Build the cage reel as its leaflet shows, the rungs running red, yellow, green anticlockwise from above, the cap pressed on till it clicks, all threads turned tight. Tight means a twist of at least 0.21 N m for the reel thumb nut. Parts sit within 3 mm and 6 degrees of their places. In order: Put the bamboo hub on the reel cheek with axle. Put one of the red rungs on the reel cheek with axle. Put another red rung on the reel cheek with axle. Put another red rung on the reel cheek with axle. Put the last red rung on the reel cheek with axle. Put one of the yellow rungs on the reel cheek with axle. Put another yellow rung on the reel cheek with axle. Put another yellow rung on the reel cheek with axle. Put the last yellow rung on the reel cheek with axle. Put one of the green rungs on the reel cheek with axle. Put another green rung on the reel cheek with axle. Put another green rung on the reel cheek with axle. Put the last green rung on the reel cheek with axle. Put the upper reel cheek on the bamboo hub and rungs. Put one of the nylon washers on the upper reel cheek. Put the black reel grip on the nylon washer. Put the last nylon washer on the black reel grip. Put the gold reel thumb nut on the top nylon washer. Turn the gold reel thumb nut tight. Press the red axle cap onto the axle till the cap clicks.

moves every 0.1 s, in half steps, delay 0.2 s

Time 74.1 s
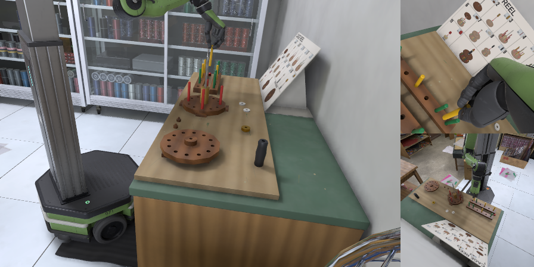C528 R519553545490599489599511509001t515540624i524555625m507557625r490543555e443517501

R505506420499534496500
R510512422497532497500
R516516424496532495500
R516520426499534496500
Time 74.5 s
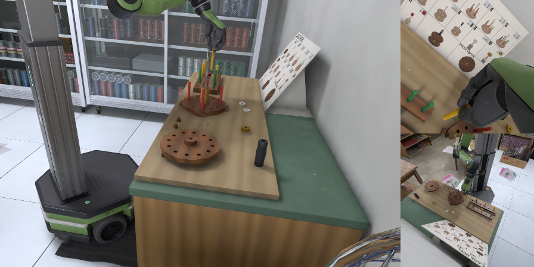C528 R519554528491599491599507484001t515540624i524555625m507557625r490543555e443513488

R519524428499534496500
R520530431499534496500
R521536435499532498500
R520546444502532499500
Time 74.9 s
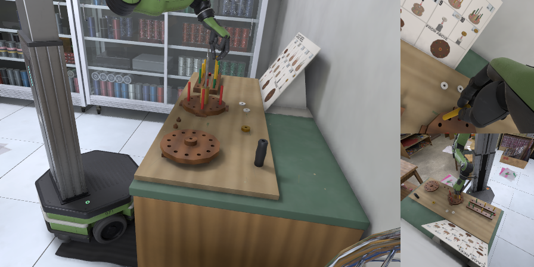C528 R523560513492599492592505460001t515540624i524555625m507557625r490543555e445509481

R520552455503532501500
R513552470503528503500
R507542483505522502500
R501524491503512501500
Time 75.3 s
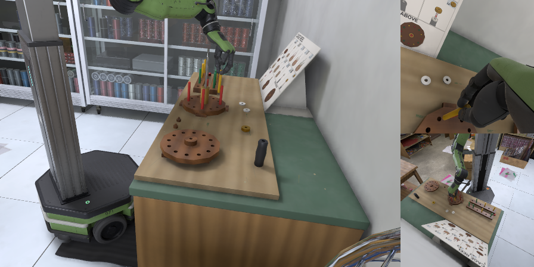C528 R527571504489599496580507441001t515540624i524555625m507557625r490543555e448509483

hold
hold
hold
R501504504
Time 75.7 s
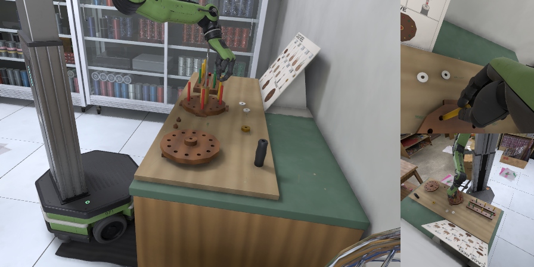C528 R527574503488599498577508436001t515540624i524555625m507557625r490543555e448509485

R504510505501500502500
R504516505503500501500
R501518502
R497518499502498499500
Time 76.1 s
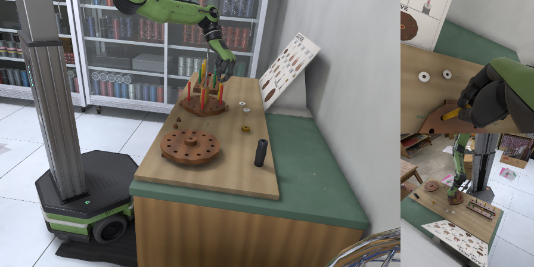C528 R527576503487599499577509437001t515540624i524555625m507557625r490543555e449510486

R496518495
R497512497
hold
hold
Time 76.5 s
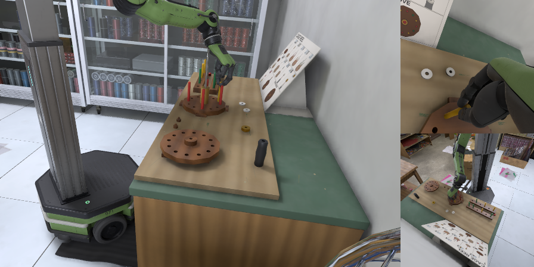C528 R527579503487599500577510437001t515540624i524555625m507557625r490543555e448510487

Rt501505498i499498499m499496498
Rt500502500i500499500m500499500
Rt500499500i500501500m500501500
Rt500498500i500502500m501502500
Rt500497500i500504500m500504500
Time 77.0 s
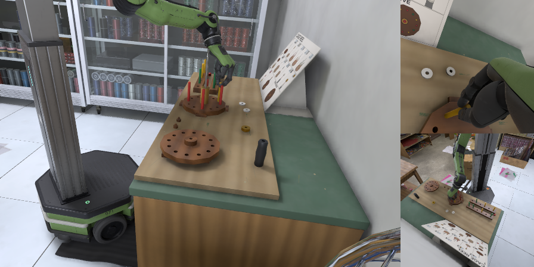C528 R527579503487599500577510437001t515539624i524555625m506557625r490543555e448510487

Rt500496500i500505500m500504500
Rt500494500i500506500m500506500r500498505
Ri500504500m500502500r500499505
Rt500496500r500499505
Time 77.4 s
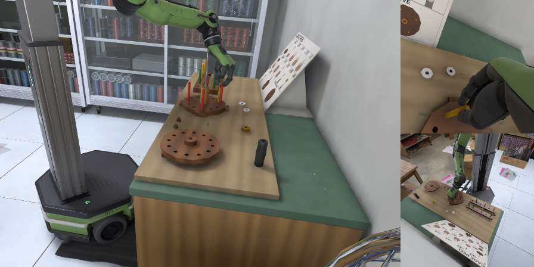C528 R527579503487599500577510437009t515536624i524560625m506561625r490543555e448510487

Rr500499506
hold
Rr500499504
hold
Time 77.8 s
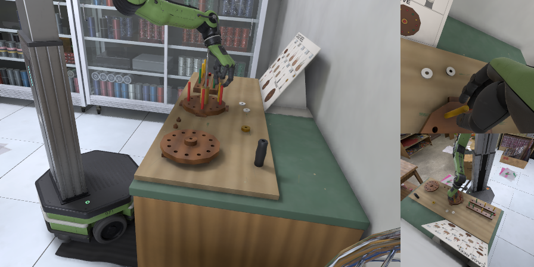C528 R527579503487599500577510437016t515531624i524563625m506563625r490541563e448510487

hold
R500484500498502501500
R499466504497500499500
R502450518497488497500
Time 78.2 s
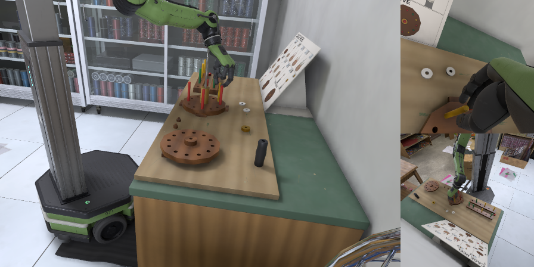C528 R527578503487599500577510437016t515531624i524563625m506563625r490540566e448510486

R504446535497474497500
R506450553497468499500
R508460563500466500500
R508470571502466499500
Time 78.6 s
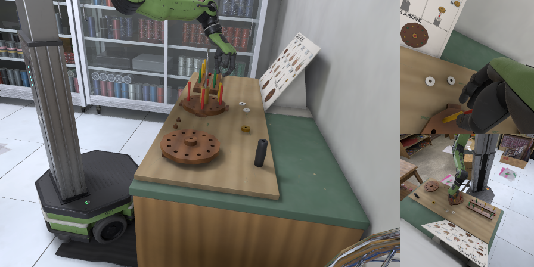C528 R528567509490599496586507449016t515531624i524563625m506563625r490540566e448510485

R508478571502466499500
R506484570503466501500
R504488571502466499500
R502494571502466499500
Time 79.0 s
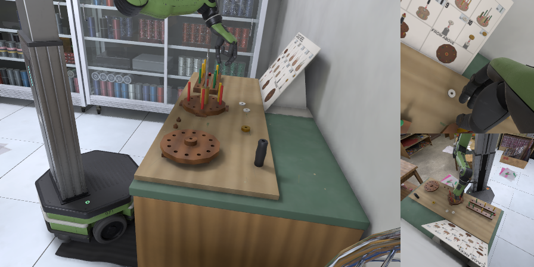C528 R530562524491599494596507473016t515531624i524563625m506563625r490540566e449512491

R504498571502466499500
R502504571502466499500
R500506572501466497500
R499510575501466497500
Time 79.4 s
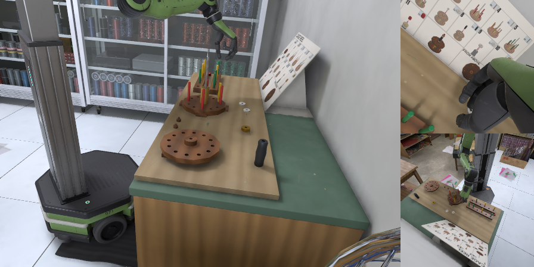C528 R531561539493600493600507498016t515531624i524563625m506563625r490540566e449514500

R497514575501468497500
R495520576502468495500
R493528577502466495500
R491536577501466496500
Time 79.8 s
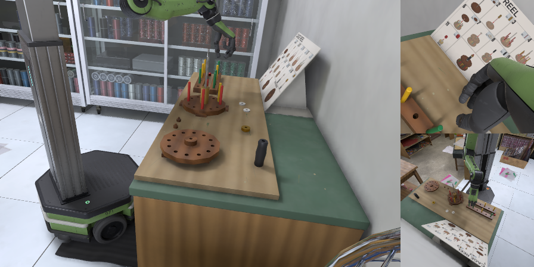C528 R531564555497600492597504522016t515531624i524563625m506563625r490540566e448516510

R490540574501468496500
R492540556501476496500
R493534534501484496500
R495520517
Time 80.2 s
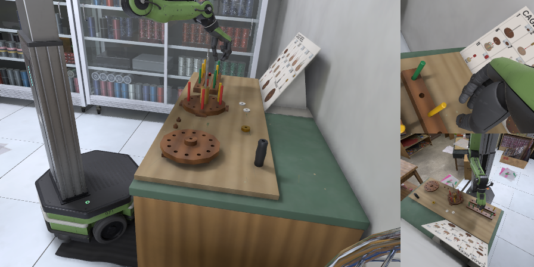C528 R530573569502600492590501544016t515531624i524563625m506563625r490540566e447517521

R498506505500498500500
hold
hold
R497514503500498500500
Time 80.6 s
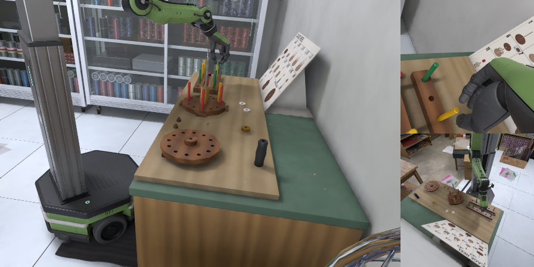C528 R529575571503600492588501547016t515531624i524563625m506563625r490540566e447517523

R496526506
R496526506500498500500
R496520506502498499500
R497512503
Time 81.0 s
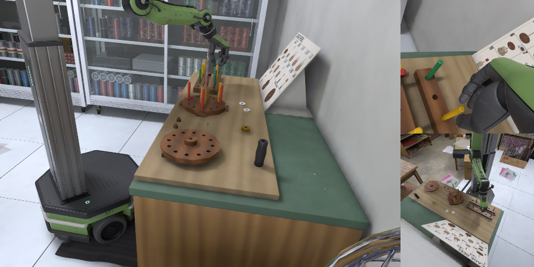C528 R529579572503600492588501548016t515531624i524563625m506563625r490540566e447517524

hold
R500500500
Rt500504500i500496500m500496500
Rt500505500i500495500m500495500
Rt500505500i500495500m500495500
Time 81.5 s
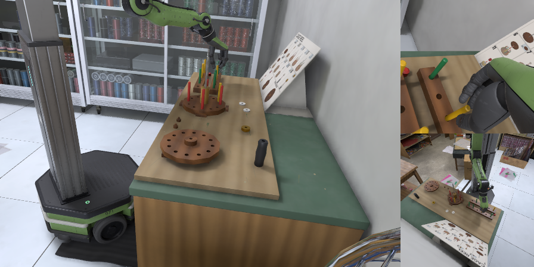C528 R528581573504600493588500548015t515532624i524562625m506562625r490540566e446517524

Rt500505500i500495500m500495500
Rt500505500i500495500m500495500
Rt500505500i500495500m500495500
Rt500502499i499499499m500499499
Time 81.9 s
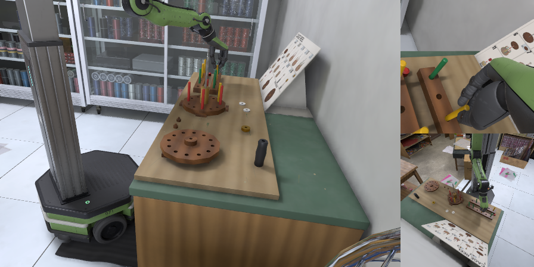C528 R528581573504600493588500548003t515537625i524556626m507556626r490540566e446517524

Rt500506497i499498498m500498498r500500499
Rt501510496i498496498m499496497r500500497
Rt501509497
Rr500500497
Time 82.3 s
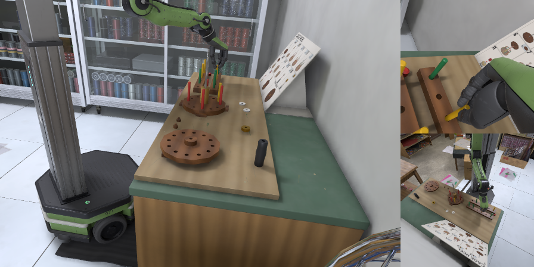C528 R528581573504600493588500548001t515539624i524555625m506555625r490540565e446517524

Rr500500497
Rt500506498m500497499
Rt500504499i500497499m500498500r500500497
Rr500501498
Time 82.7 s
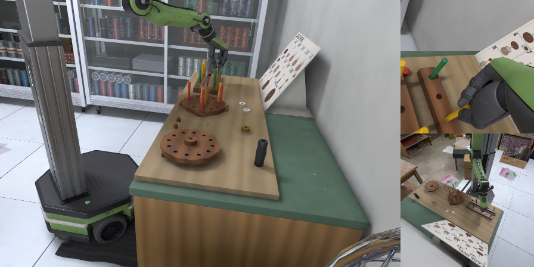C528 R528581573504600493588500548000t515539624i523555625m506554625r490540561e446517524

R500496500m500498499
R500484500t500505499r500501499
R500470500
R500462500500502500500
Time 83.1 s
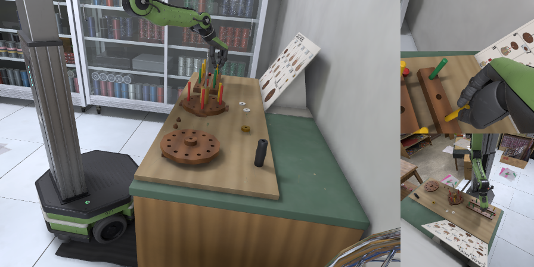C528 R529579573504600493588500548001t515539624i524555625m506554625r490541559e446517524

R497458497
R488448485500504500500t500506498i499496499m500497499r500501500
R476442468500508500500
R465448444500512500500t500507498m500496499r500501499
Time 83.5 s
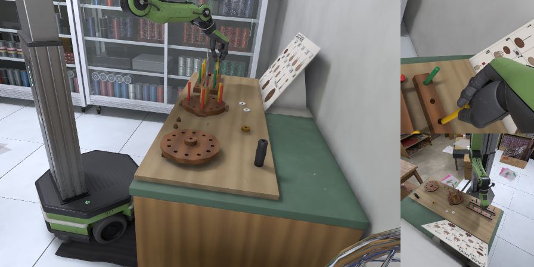C528 R528570572504600493588500547001t515539624i524555625m506555625r490542558e444518521

R459460426499514498500i499496498m500496498
R457472415499516498500t500508497m500495498r500501498
R460482410499518498500
R463490409499520498500m500496498
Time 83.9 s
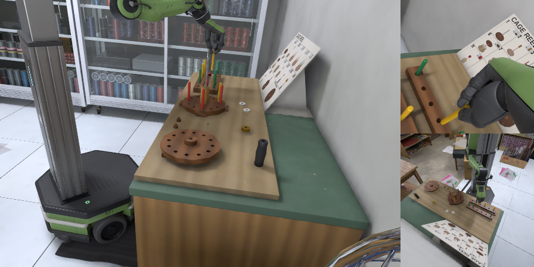C528 R519561557505600492593499538000t515539624i524554625m506554625r490543557e437520506

R465494408499518498500t501508497
R469502407499518498500
R473508406499518498500
R475518407499516498500
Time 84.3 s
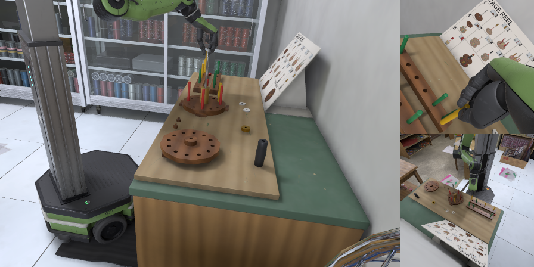C528 R511559538506599491597497524000t515540624i524554625m506554625r490543556e431516485

R481530411499512498500
R486544420500510500500
R492550431501510502500
R498548454501508504500
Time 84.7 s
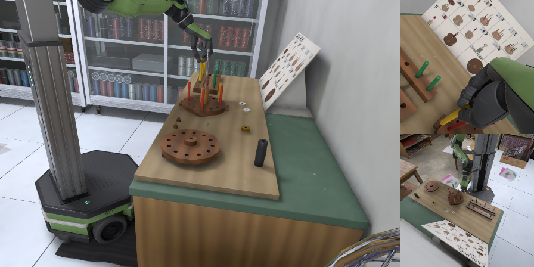C528 R507566519505599491599496515000t515540624i524554625m506554625r490543556e428507467

R502538476501506502500
R503522490
hold
R500500500498500501500
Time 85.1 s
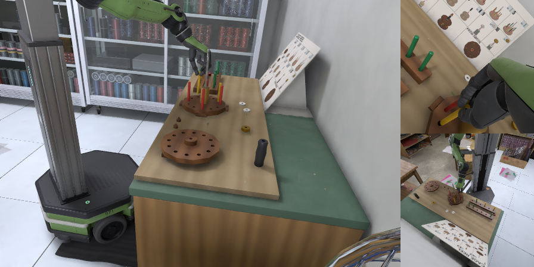C528 R506574512503600492599498510000t515540624i524554625m506554625r490543556e427505466

hold
hold
R503506503
R504512505
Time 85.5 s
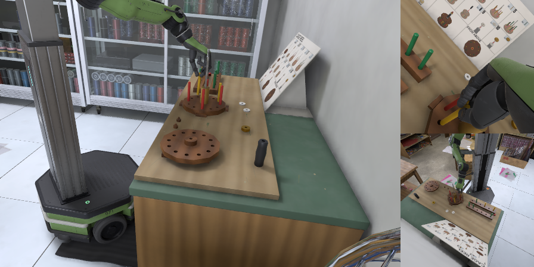C528 R506574512503600491599498510000t515540624i524554625m506554625r490543556e427506466

R503516503
R500518500500498500500
R499518496
R495518493
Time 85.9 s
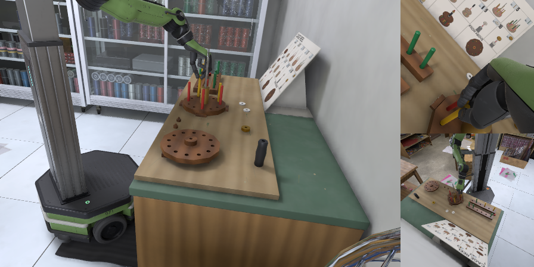C528 R507577512502600491599499511000t515540624i524554625m506554625r490543556e427507468

R496512495500500500500
R497504499500500500500
hold
hold
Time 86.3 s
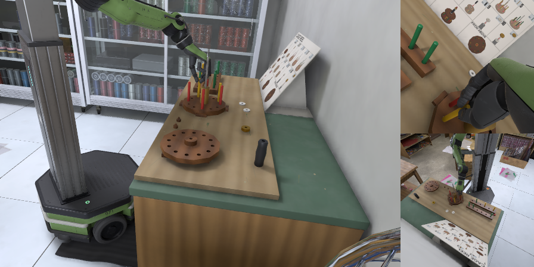C528 R506580511502600492599499511000t515540624i524554625m506554625r490543556e426508468

Rt500506498i499496499m500497499
Rt500502500i500499500m500499500
Rt500499500i500501500m500501500
Rt500498500i500502500m500502500
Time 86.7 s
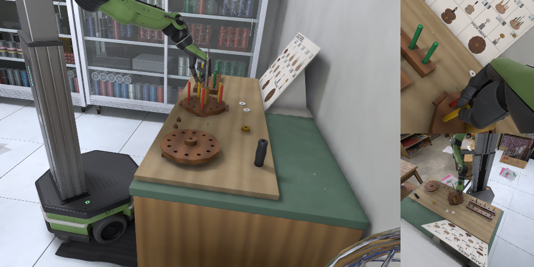C528 R506580511502600492599499512000t515539624i524555625m506554625r490543556e426508468

Rt500497500i500504500m500503500
Rt500496500i500504500m500505500
Rt500494500i500506500m500507500r500498504
Rm500505500r500499505
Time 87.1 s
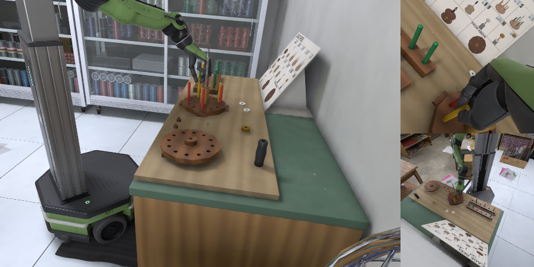C528 R506580511502600492599499512007t515536624i524558625m506558626r490543556e426508468

Ri499503500r500499505
Rr500499505
Rr500499505
Rr500499504
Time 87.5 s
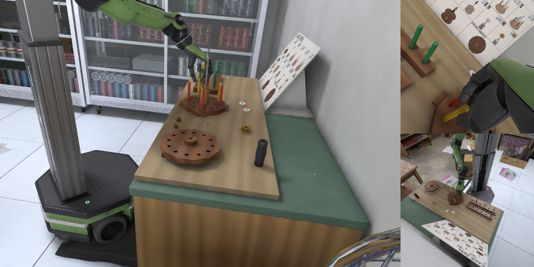C528 R506580511502600492599499512016t515531624i524563625m506562626r490542562e426508468

hold
hold
R500484500
R499468504499502498500
R501458527502504499500
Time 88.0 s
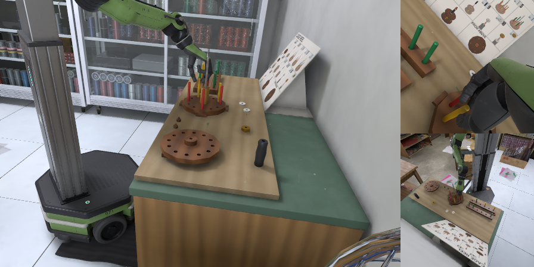C528 R506579511502600492599499511016t515531624i524563625m506562626r490541566e426507468

R502456554503504501500
R505462579503500503500
R508472595504494505500
R508484601506490504500
